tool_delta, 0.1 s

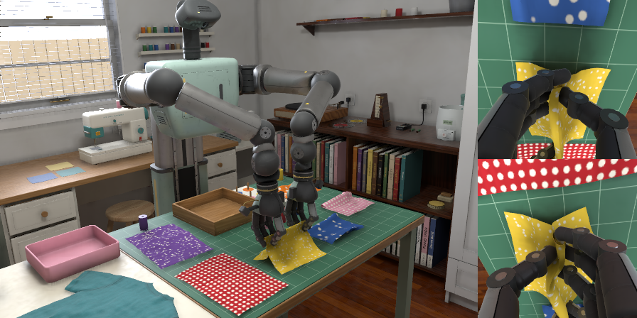R 72 557 1125, 5 100 1, -64 3 77, 0, tips 0 -9 143, 23 6 145, 0 9 146, -23 -4 145. L 174 558 1210, -2 100 -6, 65 -4 -76, 0, tips 0 8 142, 23 5 144, 0 -9 146, -23 -13 145. Base. Camera 624, -1 27 96, 100 4 0

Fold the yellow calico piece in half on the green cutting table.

R499487481503499498500t500505498i500500500m500495498r500499499 L499511481497499498500t500497498i500500500m500503499r500500500 B500500500
